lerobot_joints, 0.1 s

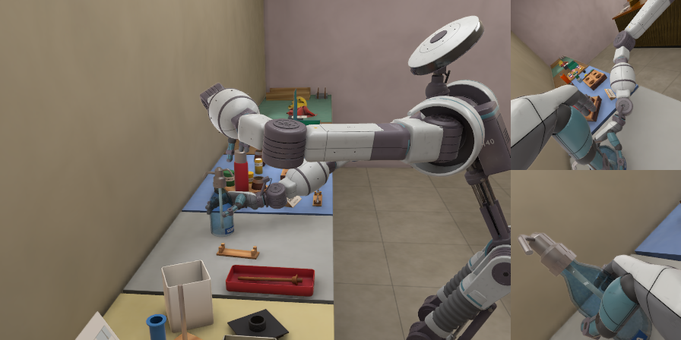R joints 90 15 -97 75 145 26 12, 866 244 100, 22 95 -23, 97 -23 2, 74, tips 25 11 153, 31 105 154, 6 107 155. L joints 120 50 -86 84 120 -73 -51, 773 222 349, 2 0 -100, -14 99 0, 110, tips 21 8 153, 30 -123 154, 6 -123 154. Torso joints 468. Base. Camera -213 1682 848, 50 -81 -31, -85 -52 -3
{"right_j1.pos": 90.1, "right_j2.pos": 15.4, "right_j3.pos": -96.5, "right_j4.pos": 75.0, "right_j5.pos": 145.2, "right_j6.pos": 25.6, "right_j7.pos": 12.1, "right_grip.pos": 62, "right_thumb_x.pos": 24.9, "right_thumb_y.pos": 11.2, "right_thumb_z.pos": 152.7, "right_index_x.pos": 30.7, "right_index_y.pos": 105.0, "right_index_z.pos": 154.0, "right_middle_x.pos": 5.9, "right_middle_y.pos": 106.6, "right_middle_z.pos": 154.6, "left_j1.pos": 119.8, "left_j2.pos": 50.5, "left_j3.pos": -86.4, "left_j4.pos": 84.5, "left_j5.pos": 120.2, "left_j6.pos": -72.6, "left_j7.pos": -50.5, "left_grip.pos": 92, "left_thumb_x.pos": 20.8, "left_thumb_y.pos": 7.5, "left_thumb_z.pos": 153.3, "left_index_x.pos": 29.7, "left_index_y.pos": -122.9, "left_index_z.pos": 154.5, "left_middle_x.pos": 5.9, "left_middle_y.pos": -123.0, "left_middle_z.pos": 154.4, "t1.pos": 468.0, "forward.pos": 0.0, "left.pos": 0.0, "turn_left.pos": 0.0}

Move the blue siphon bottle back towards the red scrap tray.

{"right_j1.pos": 89.9, "right_j2.pos": 15.3, "right_j3.pos": -96.5, "right_j4.pos": 74.6, "right_j5.pos": 144.9, "right_j6.pos": 25.5, "right_j7.pos": 12.2, "right_grip.pos": 50, "right_thumb_x.pos": 25.7, "right_thumb_y.pos": 50.3, "right_thumb_z.pos": 146.7, "right_index_x.pos": 29.6, "right_index_y.pos": 79.4, "right_index_z.pos": 152.1, "right_middle_x.pos": 5.9, "right_middle_y.pos": 94.3, "right_middle_z.pos": 152.8, "left_j1.pos": 120.3, "left_j2.pos": 59.3, "left_j3.pos": -87.5, "left_j4.pos": 96.3, "left_j5.pos": 116.0, "left_j6.pos": -61.5, "left_j7.pos": -36.5, "left_grip.pos": 93, "left_thumb_x.pos": 21.3, "left_thumb_y.pos": 7.6, "left_thumb_z.pos": 153.6, "left_index_x.pos": 29.7, "left_index_y.pos": -122.7, "left_index_z.pos": 155.0, "left_middle_x.pos": 6.0, "left_middle_y.pos": -122.4, "left_middle_z.pos": 154.9, "t1.pos": 468.0, "forward.pos": 0.0, "left.pos": 0.1, "turn_left.pos": 0.0}
